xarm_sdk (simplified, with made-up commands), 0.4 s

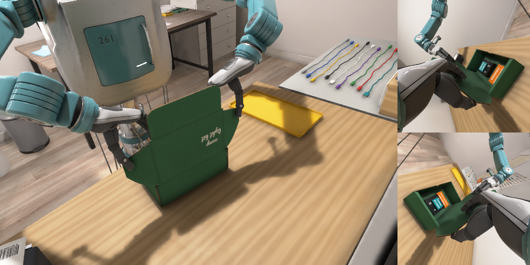R 556 -140 178, 27 18 -95, -21 97 13, 59, tips 14 10 125, 21 83 125, 5 86 125. L 553 86 178, 27 -19 -94, 20 97 -14, 59, tips 14 -10 124, 21 -83 125, 4 -86 125. Base. Camera 989 -256 537, -69 41 -60, 56 82 -8
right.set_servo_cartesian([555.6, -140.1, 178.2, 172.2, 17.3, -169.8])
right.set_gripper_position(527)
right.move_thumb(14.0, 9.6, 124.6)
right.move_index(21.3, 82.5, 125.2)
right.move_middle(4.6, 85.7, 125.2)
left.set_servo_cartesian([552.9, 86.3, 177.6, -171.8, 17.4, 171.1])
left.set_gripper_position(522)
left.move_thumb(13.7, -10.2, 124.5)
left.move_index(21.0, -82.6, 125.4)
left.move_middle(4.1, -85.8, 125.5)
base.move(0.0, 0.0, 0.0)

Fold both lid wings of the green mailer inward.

right.set_servo_cartesian([548.2, -138.1, 177.8, 172.0, 15.8, -179.6])
right.set_gripper_position(161)
right.move_thumb(16.9, 37.2, 119.9)
right.move_index(20.8, 64.7, 122.9)
right.move_middle(3.8, 73.5, 123.2)
left.set_servo_cartesian([546.7, 83.7, 177.3, -171.7, 15.7, 181.2])
left.set_gripper_position(162)
left.move_thumb(16.6, -36.5, 120.4)
left.move_index(20.9, -65.0, 123.2)
left.move_middle(4.6, -73.4, 123.9)
base.move(0.1, 0.1, 0.0)
